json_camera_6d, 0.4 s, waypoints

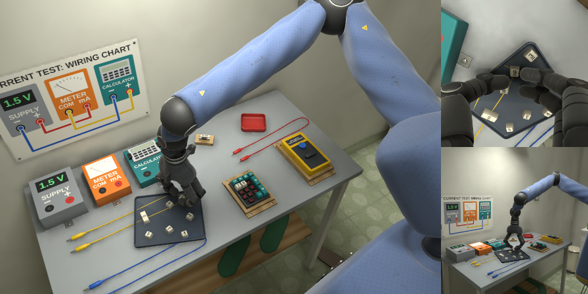R -120 148 1118, -1 67 74, 84 41 -36, 14, tips 0 -19 159, 15 18 160, -15 17 160. Camera 954, 1 -68 -74
{"arm": {"position": [-0.120, 0.148, 1.118], "rotation": [0.549, -0.613, 0.568, 0.836, 0.412, -0.363], "gripper": 0.014, "thumb": [0.000, -0.019, 0.159], "index": [0.015, 0.018, 0.160], "middle": [-0.015, 0.017, 0.160]}}

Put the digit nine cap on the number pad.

{"arm": {"position": [-0.119, 0.157, 1.127], "rotation": [0.549, -0.613, 0.568, 0.836, 0.411, -0.363], "gripper": 0.014, "thumb": [0.000, -0.019, 0.159], "index": [0.015, 0.018, 0.160], "middle": [-0.015, 0.017, 0.160]}}
